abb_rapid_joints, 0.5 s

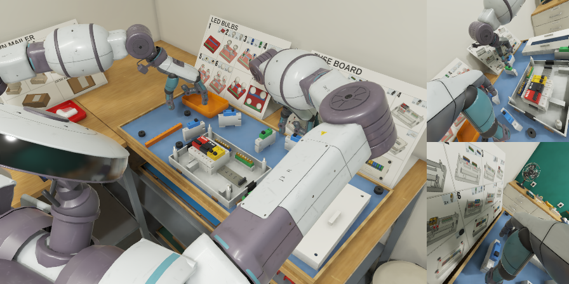R joints 145 24 -118 78 93 -107 149, 843 -201 86, 0 0 -100, -20 -98 0, 64, tips 21 0 153, 21 115 154, 9 54 93. L joints 145 53 -102 104 104 -53 -5, 764 155 170, 1 0 -100, -59 80 -1, 60, tips 21 -3 153, 21 -113 155, 9 -54 93. Torso joints 280. Camera -44 -398 824, 66 38 -65, 46 -89 -6
T_ROB_R: MoveAbsJ [144.7,23.8,-118.2,78.4,92.6,-106.6,148.7], vmax, fine, tool0;
T_ROB_R: g_MoveTo 64.0;
T_ROB_R: Set_thumb [20.8,0.3,153.2];
T_ROB_R: Set_index [20.9,115.2,154.5];
T_ROB_R: Set_middle [8.6,54.2,92.8];
T_ROB_L: MoveAbsJ [144.5,53.5,-101.5,104.1,104.2,-53.3,-5.0], vmax, fine, tool0;
T_ROB_L: g_MoveTo 59.6;
T_ROB_L: Set_thumb [21.1,-3.4,153.4];
T_ROB_L: Set_index [21.3,-112.5,154.7];
T_ROB_L: Set_middle [8.7,-54.2,92.6];
Set_torso [280.1];

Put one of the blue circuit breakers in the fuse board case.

T_ROB_R: MoveAbsJ [143.5,23.5,-119.1,78.4,92.2,-104.9,149.5], vmax, fine, tool0;
T_ROB_R: g_MoveTo 36.8;
T_ROB_R: Set_thumb [21.0,15.1,153.3];
T_ROB_R: Set_index [20.9,104.1,154.4];
T_ROB_R: Set_middle [8.6,54.2,92.1];
T_ROB_L: MoveAbsJ [144.5,53.4,-101.5,104.1,104.2,-53.2,-5.0], vmax, fine, tool0;
T_ROB_L: g_MoveTo 59.7;
T_ROB_L: Set_thumb [21.1,-3.3,153.4];
T_ROB_L: Set_index [21.3,-112.7,154.7];
T_ROB_L: Set_middle [8.7,-54.2,92.7];
